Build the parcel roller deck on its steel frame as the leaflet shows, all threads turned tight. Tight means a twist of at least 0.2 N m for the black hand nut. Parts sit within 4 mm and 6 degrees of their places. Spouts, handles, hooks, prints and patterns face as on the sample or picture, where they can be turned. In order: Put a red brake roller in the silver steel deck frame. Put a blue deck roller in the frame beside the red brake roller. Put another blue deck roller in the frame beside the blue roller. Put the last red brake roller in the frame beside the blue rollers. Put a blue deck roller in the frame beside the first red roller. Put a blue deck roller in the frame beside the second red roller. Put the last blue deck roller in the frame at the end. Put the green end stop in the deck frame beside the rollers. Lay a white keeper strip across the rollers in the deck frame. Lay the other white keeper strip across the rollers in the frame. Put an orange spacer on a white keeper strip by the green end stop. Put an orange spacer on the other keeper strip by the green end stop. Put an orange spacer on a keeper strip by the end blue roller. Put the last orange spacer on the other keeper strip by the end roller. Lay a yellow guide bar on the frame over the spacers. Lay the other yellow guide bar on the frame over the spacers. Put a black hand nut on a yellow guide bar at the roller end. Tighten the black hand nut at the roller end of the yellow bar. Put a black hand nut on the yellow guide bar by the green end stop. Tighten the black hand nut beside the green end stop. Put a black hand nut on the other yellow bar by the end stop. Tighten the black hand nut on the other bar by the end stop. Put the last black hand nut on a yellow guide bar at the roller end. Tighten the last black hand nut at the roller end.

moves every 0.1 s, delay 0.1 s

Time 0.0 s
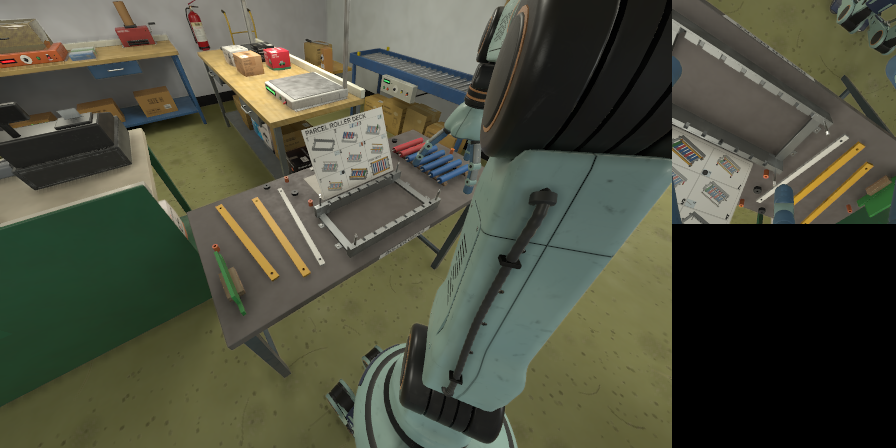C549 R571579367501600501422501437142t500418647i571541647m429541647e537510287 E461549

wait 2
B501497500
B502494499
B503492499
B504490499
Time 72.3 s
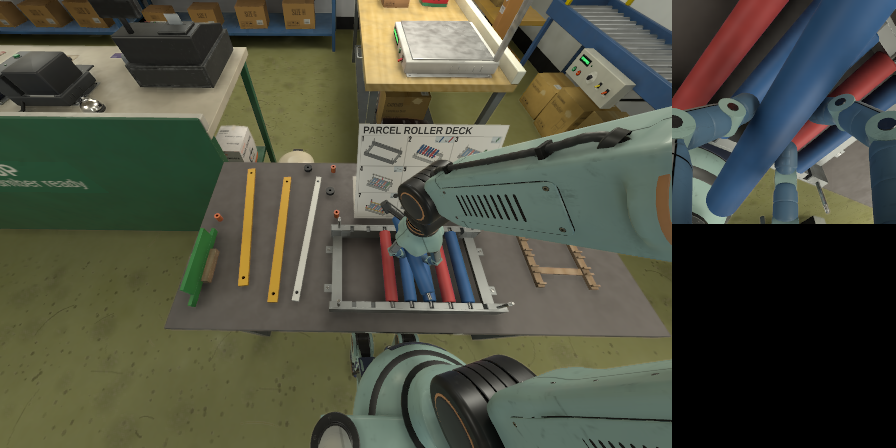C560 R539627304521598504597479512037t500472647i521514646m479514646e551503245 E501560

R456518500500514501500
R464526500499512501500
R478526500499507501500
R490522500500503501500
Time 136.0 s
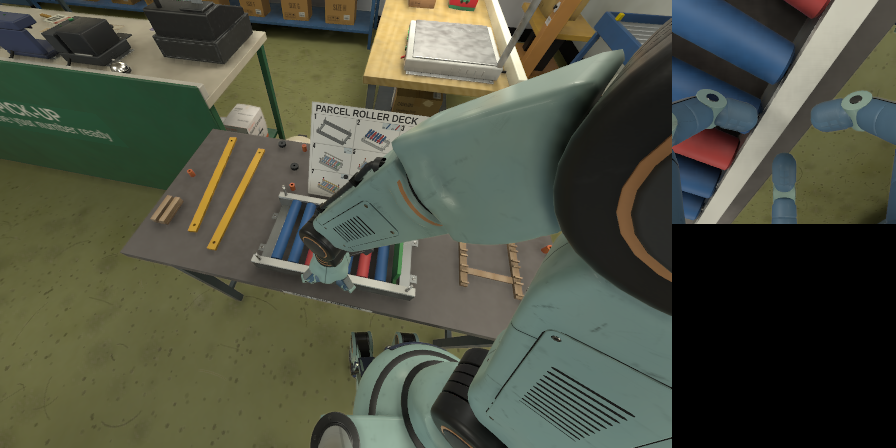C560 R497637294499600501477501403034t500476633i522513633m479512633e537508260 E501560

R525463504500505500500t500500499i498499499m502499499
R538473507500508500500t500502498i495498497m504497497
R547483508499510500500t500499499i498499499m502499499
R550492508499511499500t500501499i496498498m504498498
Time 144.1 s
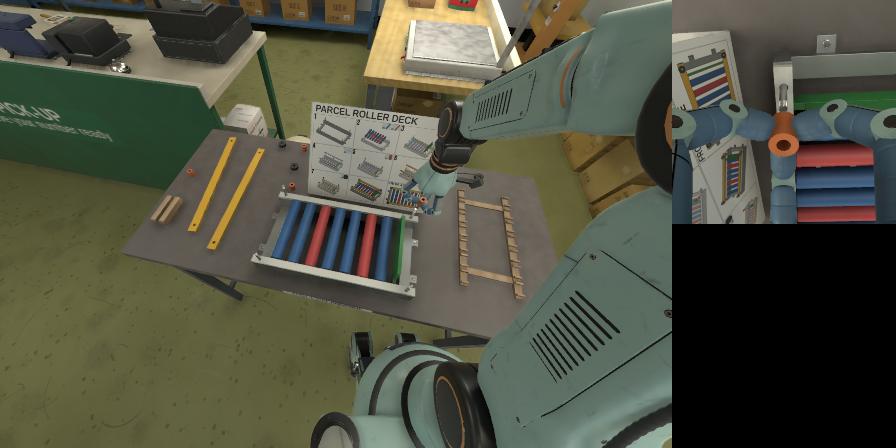C560 R557625339501600501429501429013t500485632i513507632m488506632e553511270 E501560

R500500500
hold
hold
hold
R500506500
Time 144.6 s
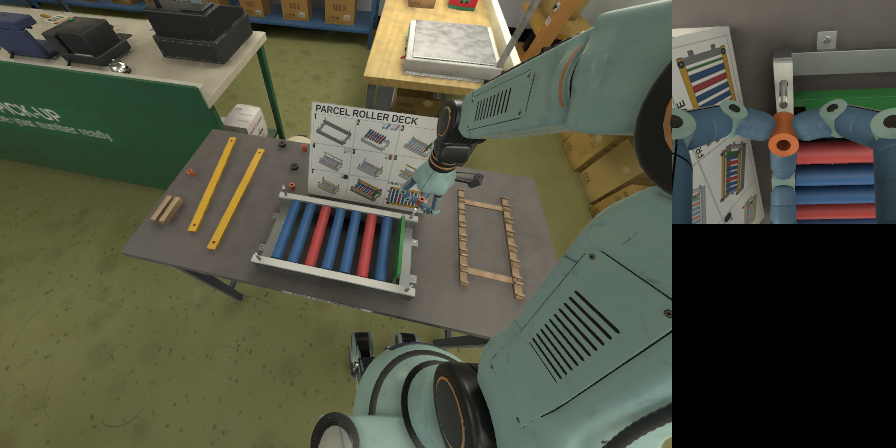C560 R557625339500600501429501429013t500485632i513507632m488506632e553511270 E501560

R499513500
R499515501
R499512501
R500507500
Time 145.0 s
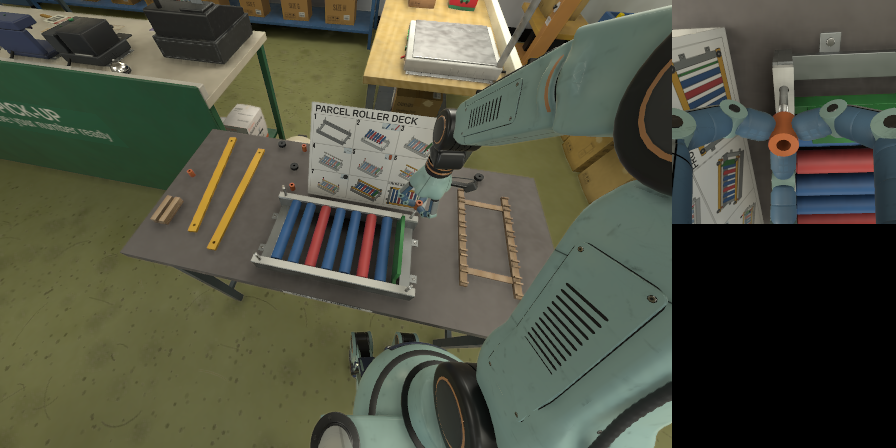C560 R557631339500600501429501429013t500485632i513507632m488506632e553512273 E501560

hold
R500500500
hold
hold
R500502500
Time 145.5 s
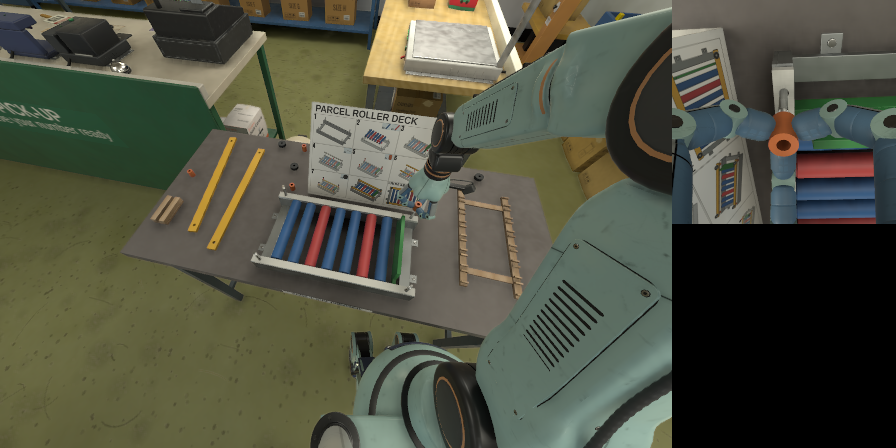C560 R557632340500600501429501429013t500485632i513507632m488506632e553513273 E501560

R500505500
R500506500
R500506500
R500506500
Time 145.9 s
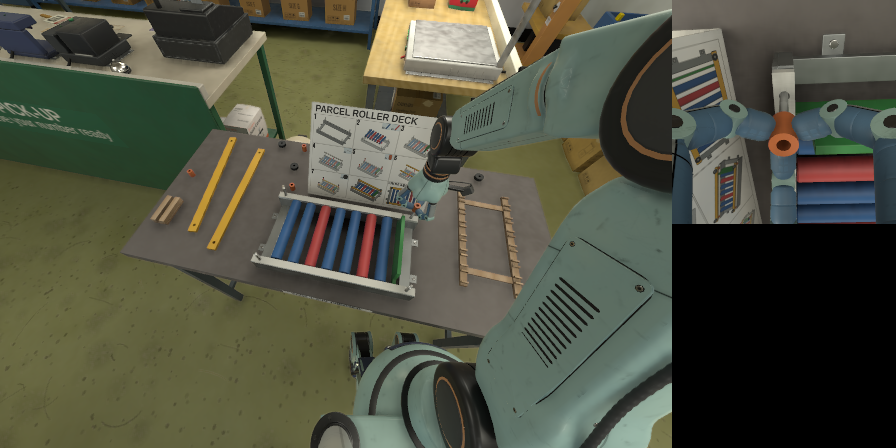C560 R557634340500600501429501429013t500485632i513507632m488506632e553513275 E501560

R500506500
R500505500
R500503500i494495496m506497496
hold
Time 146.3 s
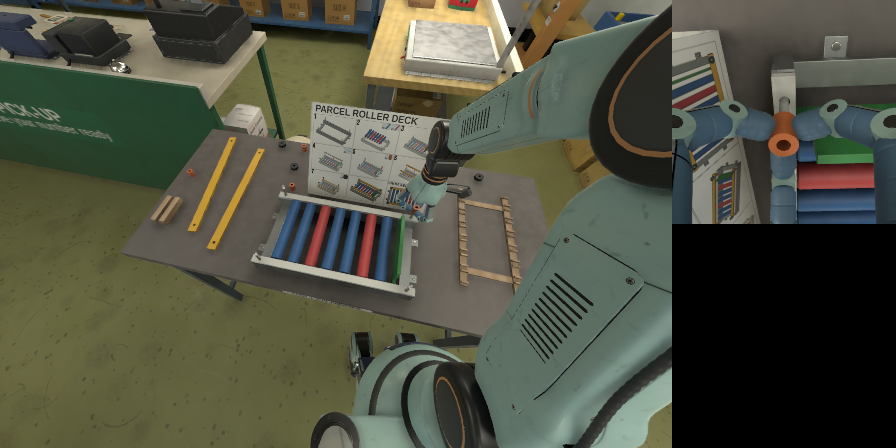C560 R557636340500600501429501429013t500485632i513507632m488506632e553514276 E501560

hold
R500508500
R500516500
R500518500
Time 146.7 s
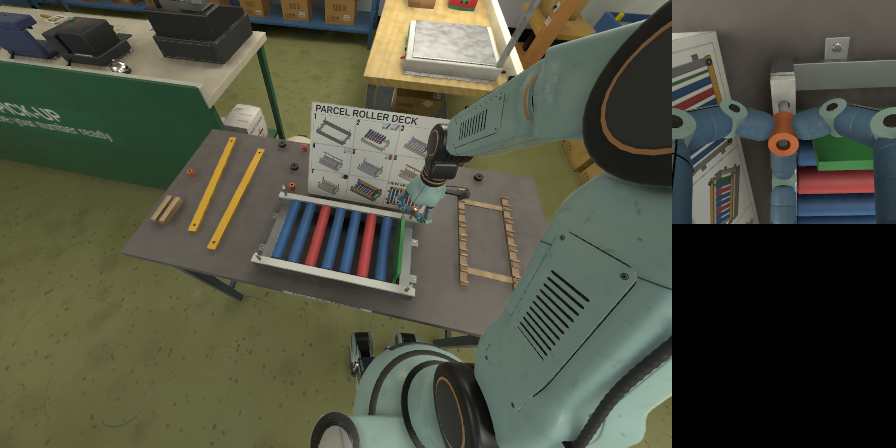C560 R557641340500600501429501429013t500485632i513507632m488506632e553515279 E501560

R500516500t500503498i495497497m504498497
R500510500t500501499i498499499m502499499
Rt500499500i501500500m499501500
Rt500497500i503502500m497502500
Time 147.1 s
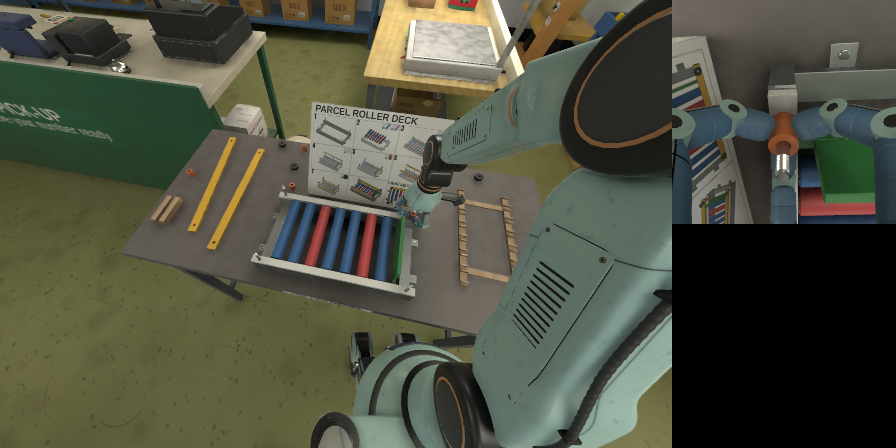C560 R557644340500600501429501429015t500484632i514507632m487507632e553517281 E501560

Rt500495500i505502500m496503500
Rt500494500i505504500m493504500
Rt500496501m495503501
hold
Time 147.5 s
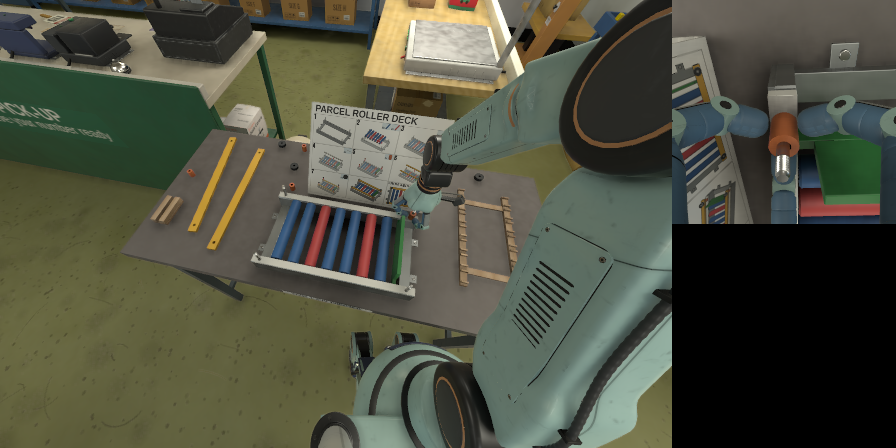C560 R557644340500600501429501429027t500478632i519510632m482510632e553517281 E501560

hold
hold
R500492500
R500483500
R500473500
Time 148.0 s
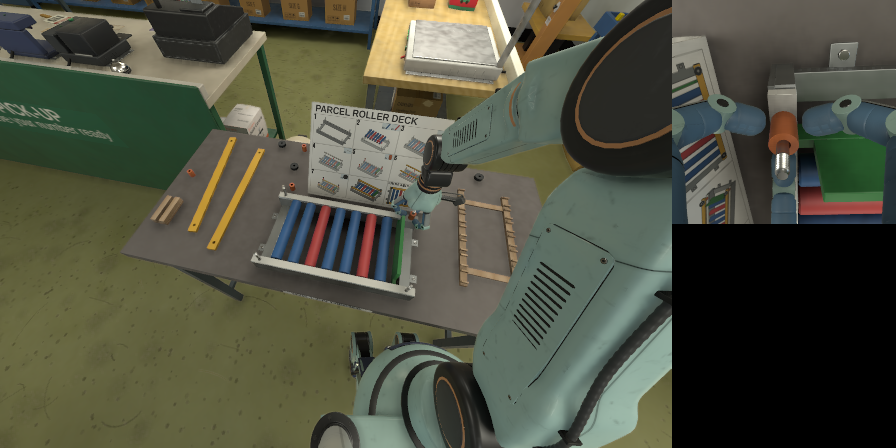C560 R557642340500600502429501429029t500478633i520511632m481511633e553515279 E501560

R500468500
R500472500
R500480500499500500500
R500490500
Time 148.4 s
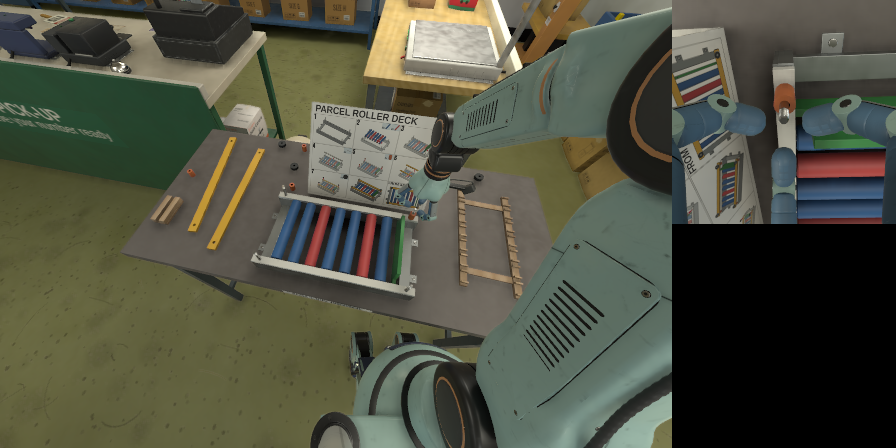C560 R557628340500600501429501429029t500478633i520511632m481511633e553512272 E501560

R500497500
hold
hold
hold
B500502500
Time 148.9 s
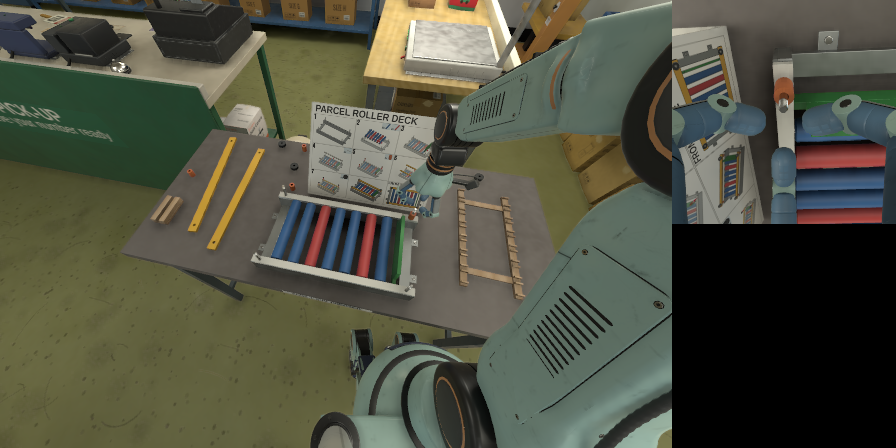C560 R557628339500600501429501429029t500478633i520511632m481511633e553511271 E501560

B501504499
B501507498
B501509498
B502512498
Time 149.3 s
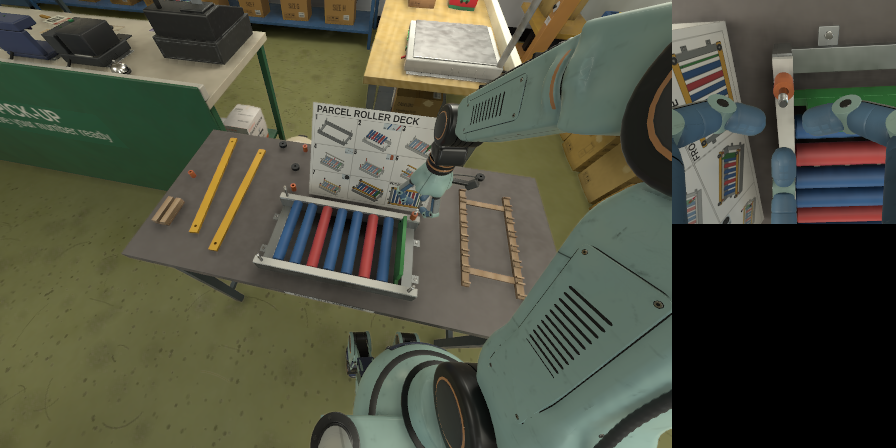C560 R557628339500600501429501429029t500478633i520511632m481511633e553511271 E501560

B502514497
B503517496
B503519496
B503521496
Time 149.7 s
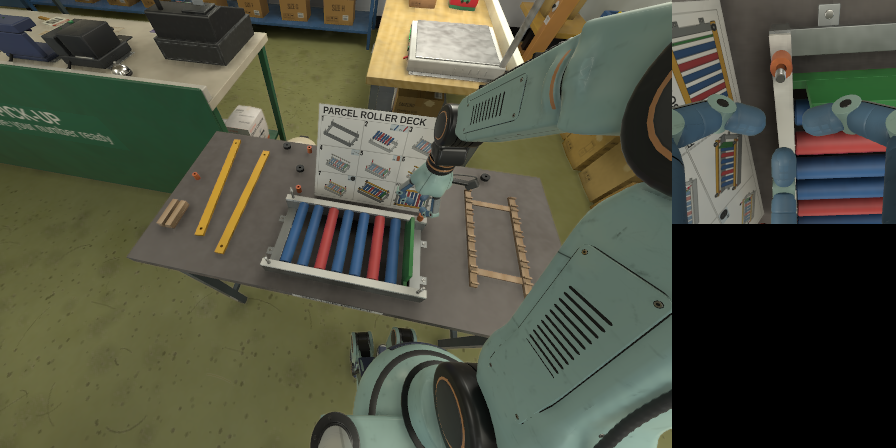C560 R557628339500600501429501429029t500478633i520511632m481511633e554511271 E501560

B504524495
R500500500 B504526494
B504528494
B505530494
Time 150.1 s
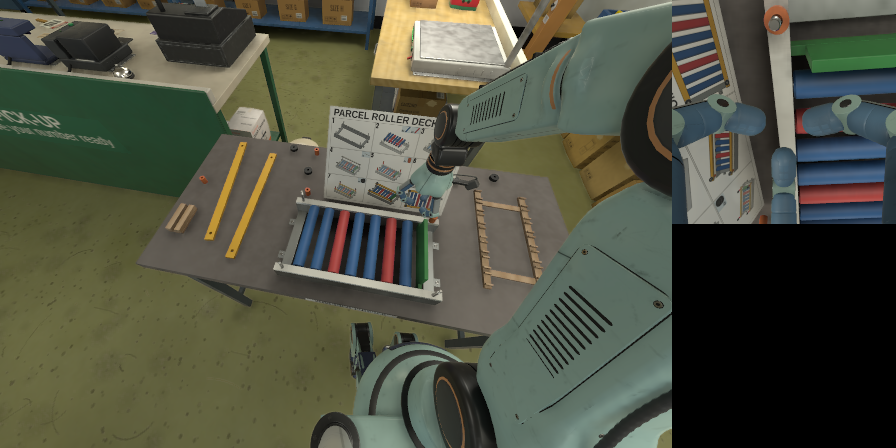C560 R557628339500600501429501429029t500478633i520511632m481511633e553511271 E501560

B505531493
B505533492
B505535492
B506536493
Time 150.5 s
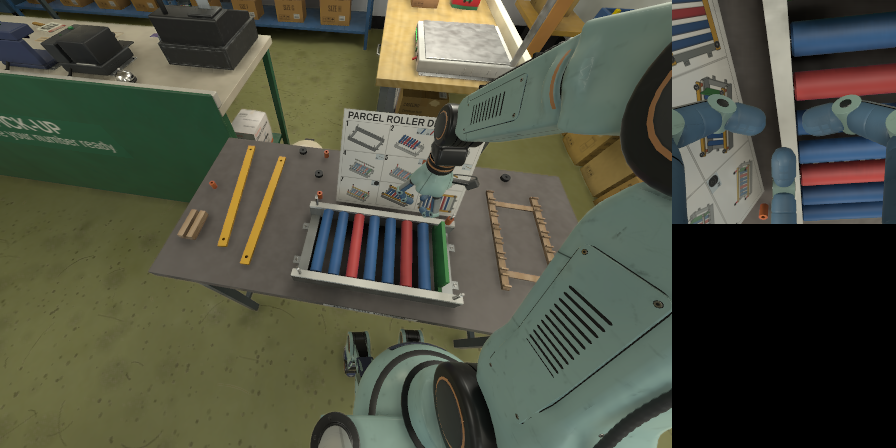C560 R557628340500600501429501429029t500478633i520511632m481511633e553512271 E501560

B506536493
B506537492
B506538491
B506539491
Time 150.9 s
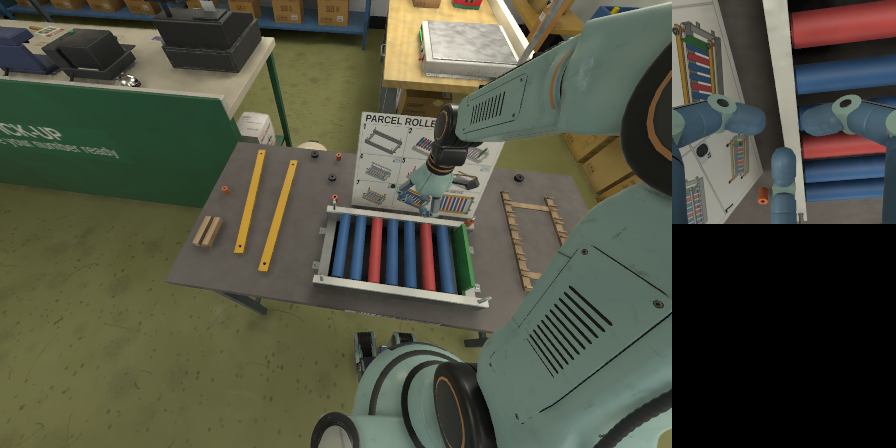C560 R557628340500600501429501429029t500478633i520511632m481511633e555511271 E501560

B506539492
B506539492
B506539492
B506539491
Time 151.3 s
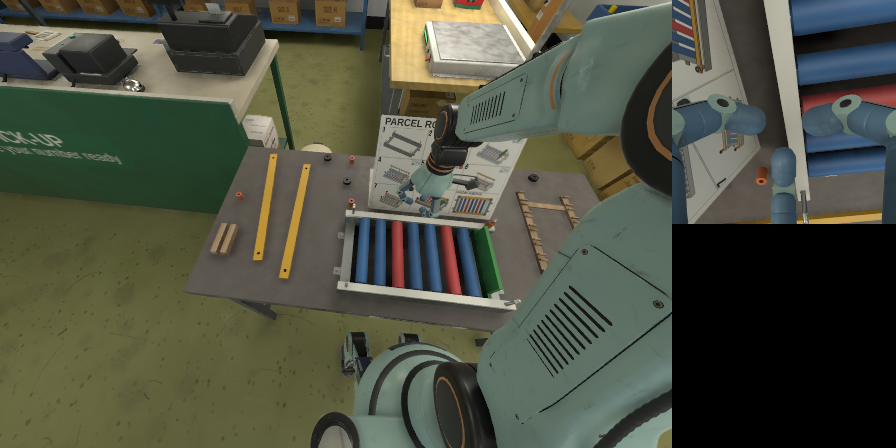C560 R557628339500600501429501429029t500478633i520511632m481511633e553511271 E501560

B506538491
B506538492
B506537492
B506536492
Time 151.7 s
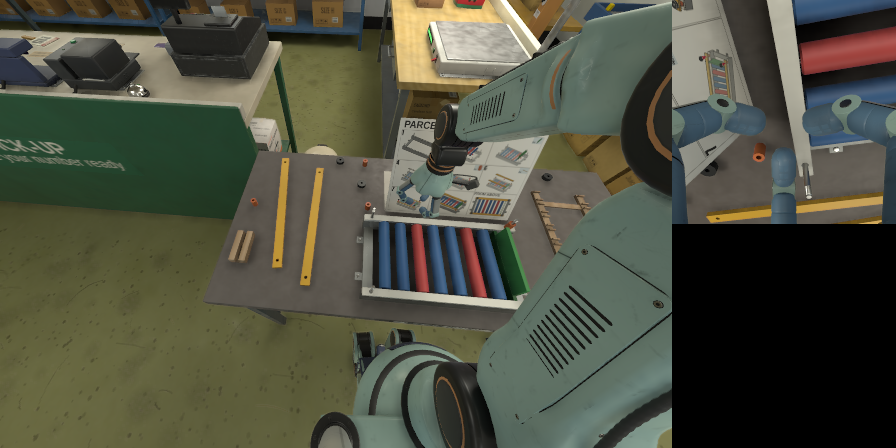C560 R557628339500600501429501429029t500478633i520511632m481511633e555511271 E501560

B506535493
B505534493
B505532493
B505531493
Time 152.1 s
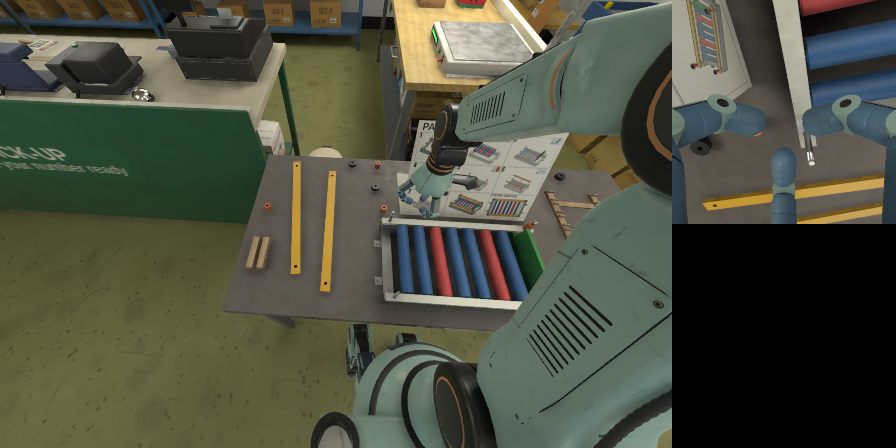C560 R557628339500600501429501429029t500478633i520511632m481511633e553511271 E501560

B505529494
B504527494
B504526494
B503524495
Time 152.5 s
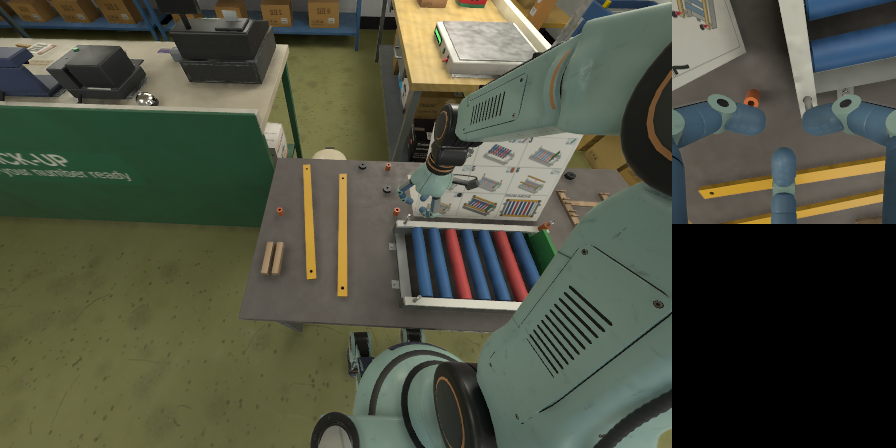C560 R557628339500600501429501429029t500478633i520511632m481511633e553511271 E501560

B503521496
B503518496
B503516496
B502514497
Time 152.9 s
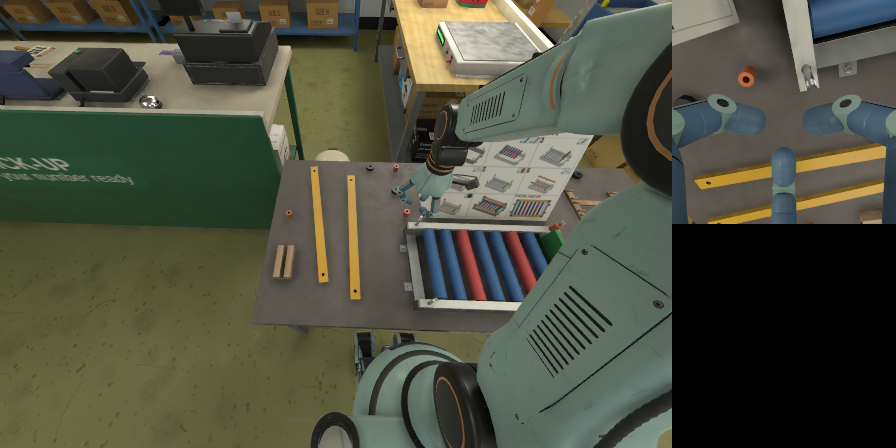C560 R557628339500600501429501429029t500478633i520511632m481511633e553511271 E501560

B502511498
B501508498
B501506498
hold
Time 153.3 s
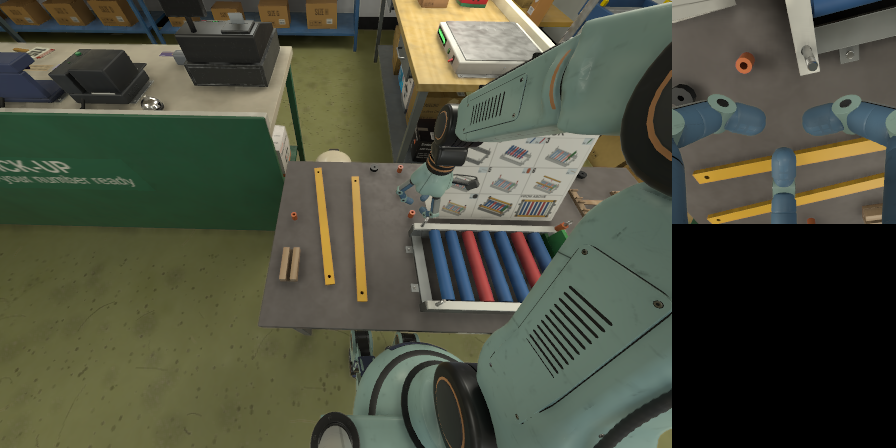C560 R557628339500600501429501429029t500478633i520511632m481511633e553511271 E501560

hold
hold
E499500
E483500
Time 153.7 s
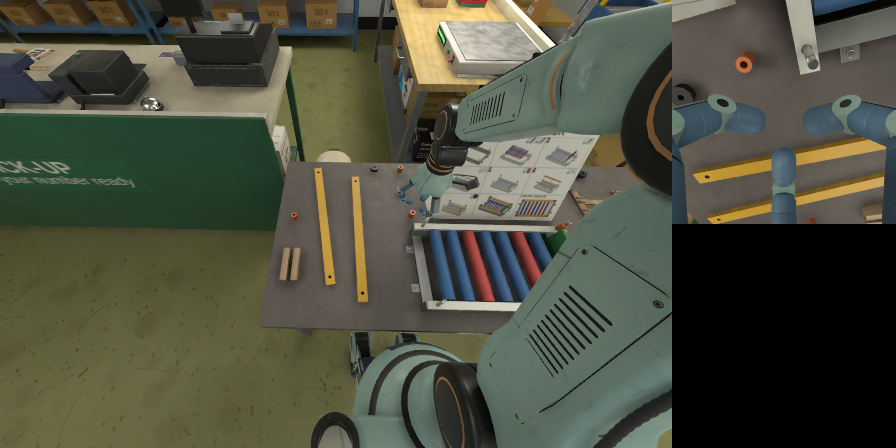C560 R557628340500600501429501429029t500478633i520511632m481511633e553512271 E501560

E455500
E423500
E401500
E399500
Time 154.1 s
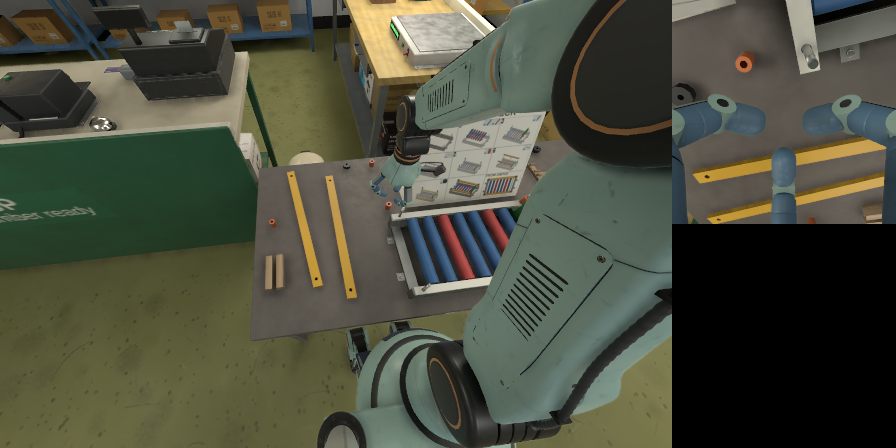C560 R519628352500600501456501410029t500478633i520511632m481511633e538511287 E482560

E418500
E451500
hold
hold
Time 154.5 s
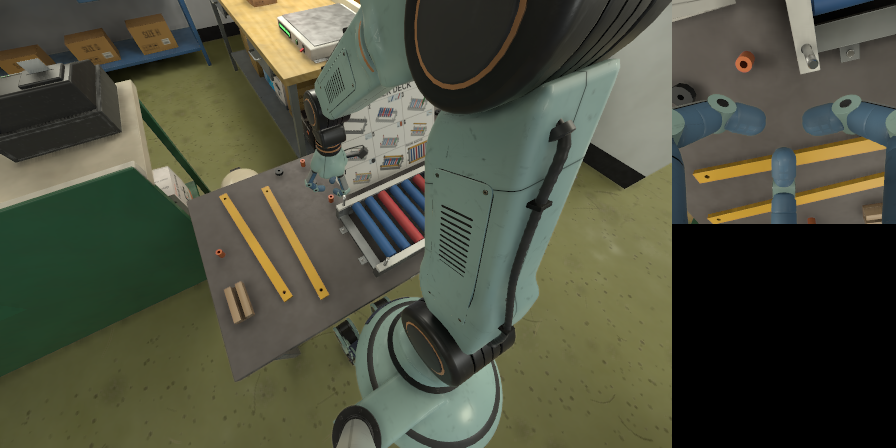C560 R493628354500600501476501403029t500478633i520511632m481511633e525511294 E470560

hold
hold
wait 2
R499503503500505500500
R499506506500512500500
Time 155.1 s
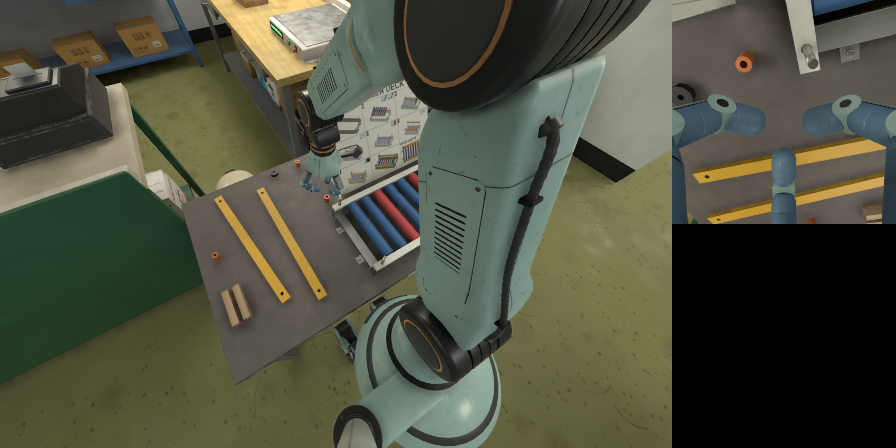C560 R491628355500600501474501403029t500478633i520511632m481511633e524512295 E469560

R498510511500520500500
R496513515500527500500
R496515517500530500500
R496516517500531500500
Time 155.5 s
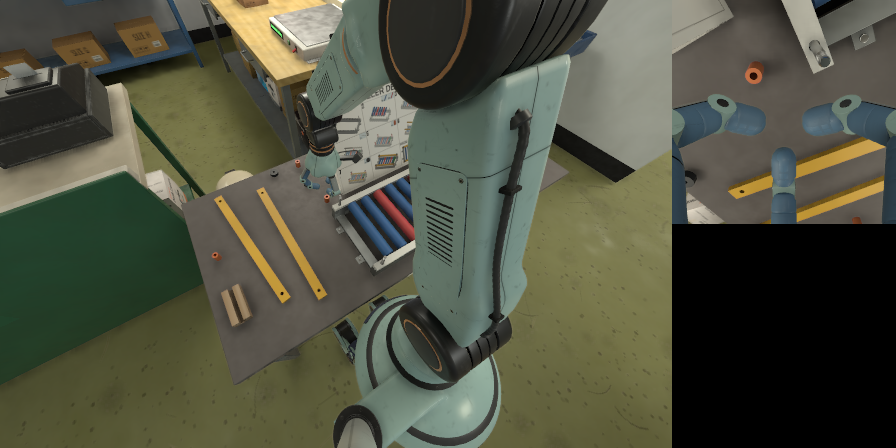C560 R490633360500600500441500420029t500478633i520511632m481511633e521516301 E469560

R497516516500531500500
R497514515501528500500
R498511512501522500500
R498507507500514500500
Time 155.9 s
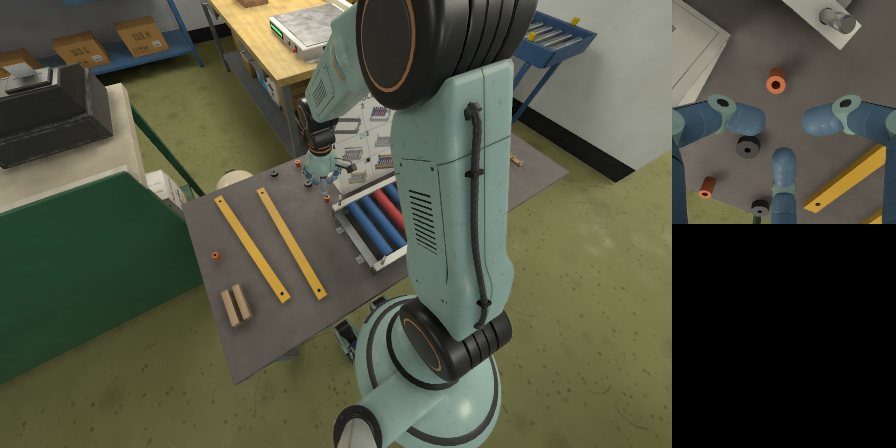C560 R489639366500600501415500447029t500478633i520511632m481511633e518521308 E469560

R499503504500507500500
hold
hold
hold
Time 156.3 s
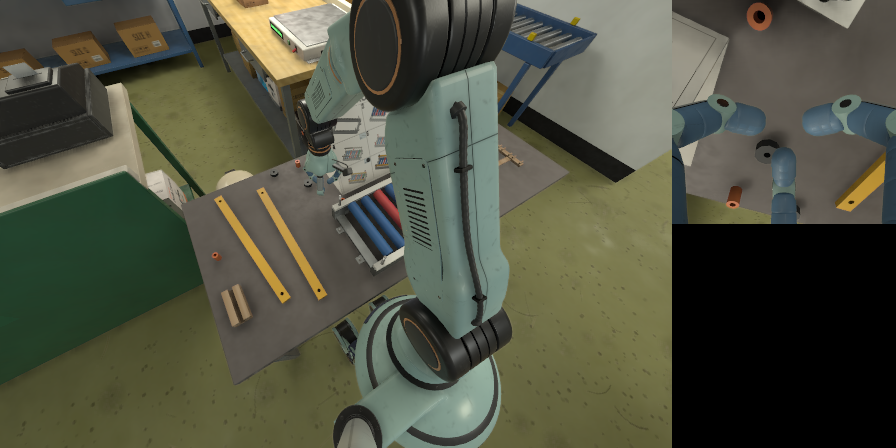C560 R489640368500600501410500456029t500478633i520511632m481511633e518521309 E469560

hold
R503491498
R506481496
R510471493
R512465492
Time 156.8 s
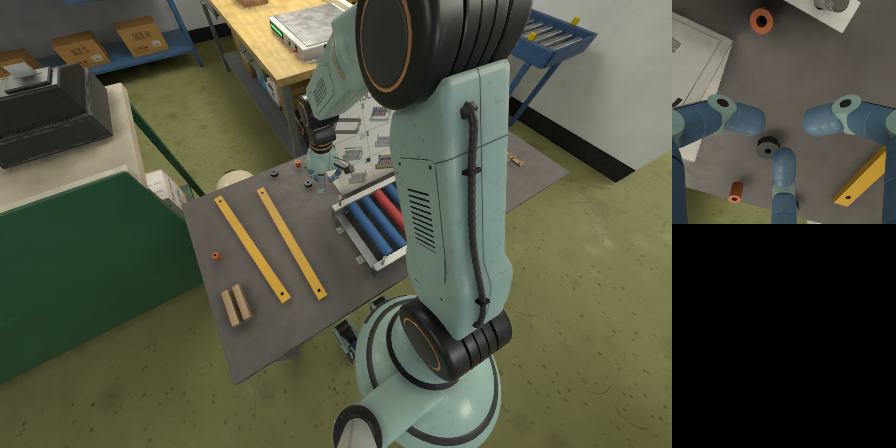C560 R491635366500600501410500456029t500478633i520511632m481511633e521517304 E469560

R511469493
R508479495500500500500
R504489497
hold
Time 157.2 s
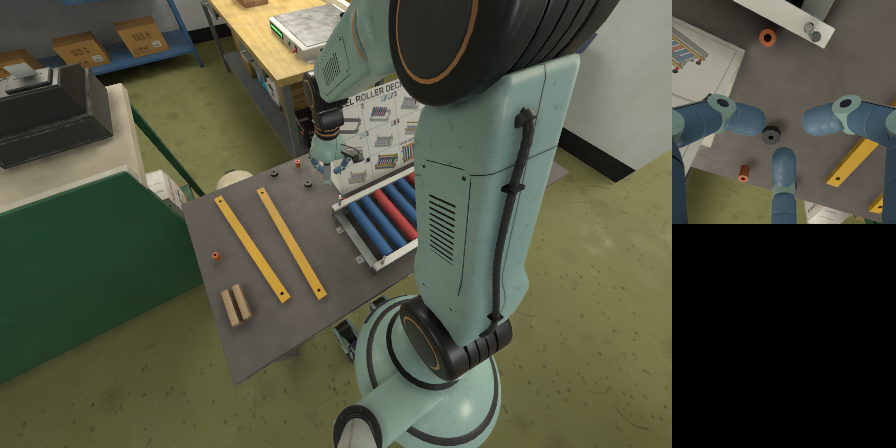C560 R495623364500600501410500456029t500478633i520511632m481511633e525513297 E469560

hold
hold
R503509501
R507519501500499500500
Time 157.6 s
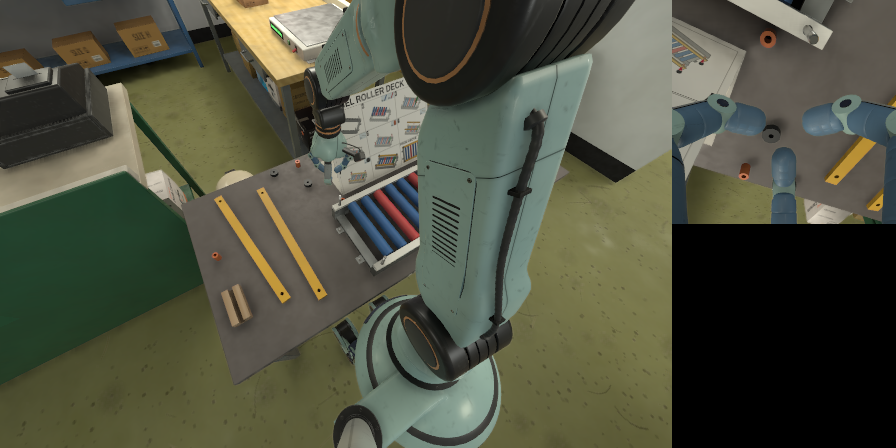C560 R495623364500600501410500456029t500478633i520511632m481511633e525513298 E469560

R511529501500498500500
R514535501500498500500
R513531501
R509521501500499500500
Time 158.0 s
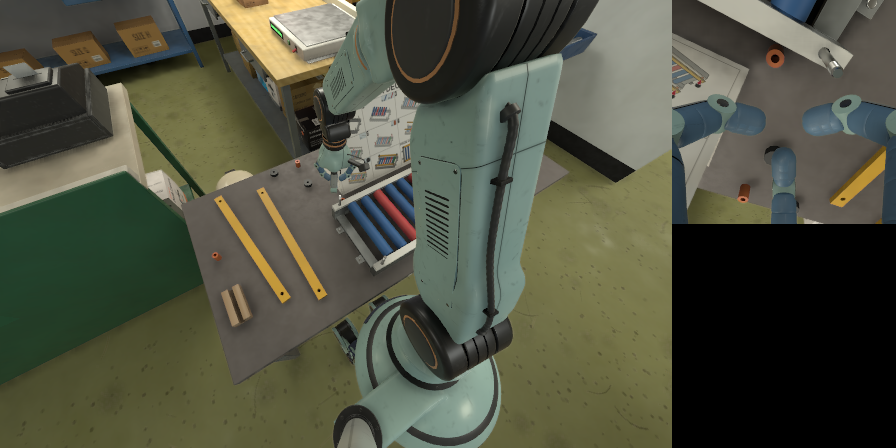C560 R500636364500600501411500453029t500478633i519511632m481511633e524517304 E469560

R505511500i502499501
Ri503498501
hold
Ri503497501
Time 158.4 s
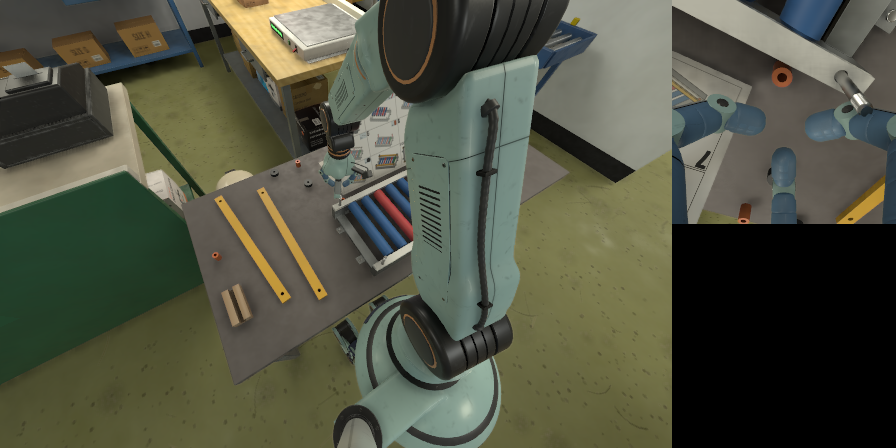C560 R501640364500600500411500454029t500478633i517515632m481511633e523518306 E469560

R502502499
R504507498i504496502
R506513497i504495502
R508522496i506492502
R510528496i507490501
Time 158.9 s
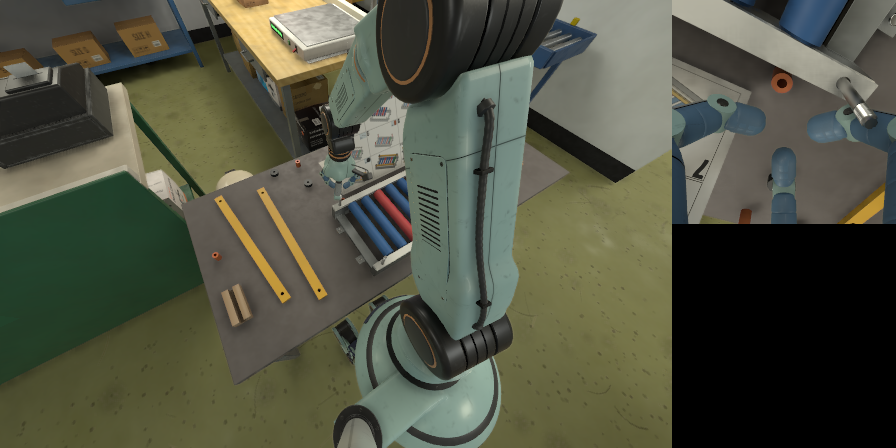C560 R502644364500600500411500454030t500478633i517518633m481511633e523519309 E469560

R510528496i507488500
R509529497i509486502
R507533499i513485506
R507535500t500505500i517490509m504498500
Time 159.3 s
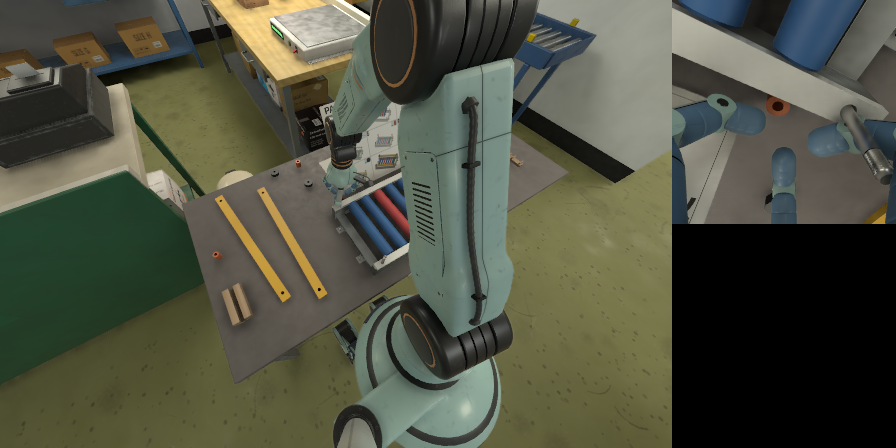C560 R503649363499600497411498455029t500478633i511520624m481511633e522522313 E469560

R500501503500500500500t500499500i513490512m498501500
R501499503i514489514m498501500
Rt500496500i512489510
Ri510488507
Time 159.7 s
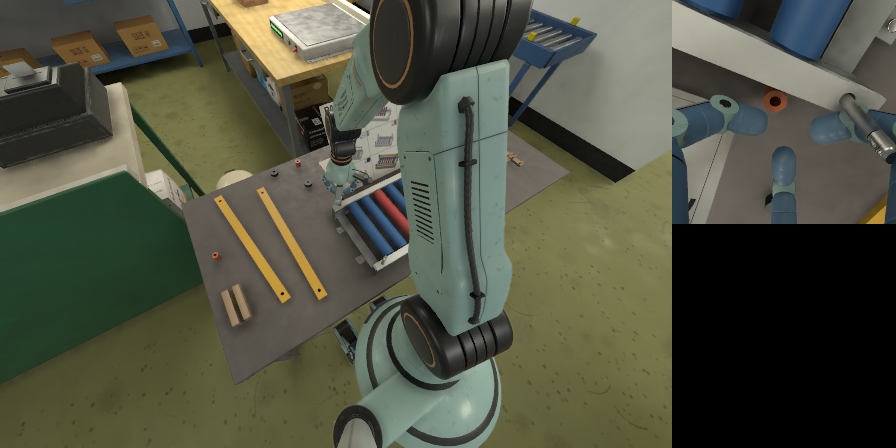C560 R502647363499600494410496457031t500477633i516518632m480512633e523522312 E469560

Ri511487506
R503506500i512487505
R503506500i513486504
R503505500i513485503
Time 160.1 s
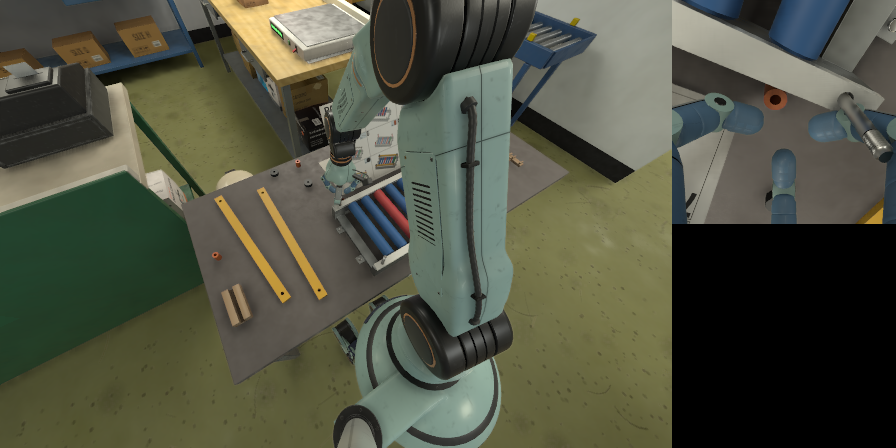C560 R502647363499600495410497457032t500476633i517517634m479512633e523521311 E469560

Ri514484502
R503504499i514483502
R503504499i513485501
R503503499i513484501
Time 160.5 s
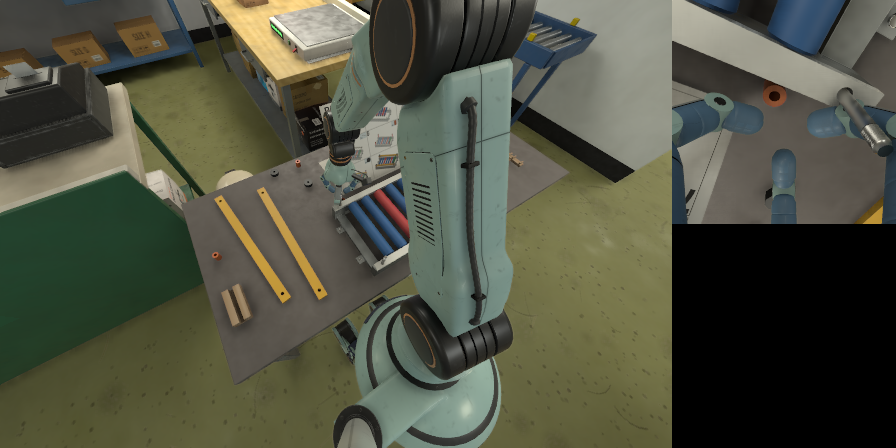C560 R502647363499600495410497457032t500476633i519514634m479512633e523521311 E469560

R503503499i513484500
R503502499
R503502499t500501500i512484499m501500500
Ri511485499
